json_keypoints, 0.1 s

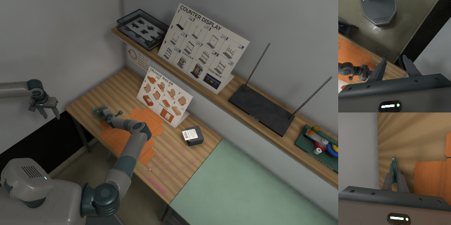R 837 -45 843, 69 47 -55, -45 -31 -84, 15. L 583 169 1134, 0 -1 -100, 0 100 -1, 60. Base. Camera -154 -392 2308, 57 -10 -82, -1 -99 11
{"right": {"points": [753.9, -101.5, 908.3, 844.6, -39.0, 857.4, 828.6, -50.0, 827.8]}, "left": {"points": [582.9, 169.7, 1254.3, 583.0, 208.8, 1134.1, 583.1, 129.2, 1134.5]}, "base": [0.0, 0.0, 0.000]}

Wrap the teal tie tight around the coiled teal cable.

{"right": {"points": [756.3, -99.3, 913.9, 845.2, -38.3, 858.2, 828.0, -50.2, 829.2]}, "left": {"points": [583.4, 170.1, 1254.2, 583.2, 209.0, 1133.9, 583.3, 129.3, 1134.5]}, "base": [-0.1, -0.1, 0.000]}
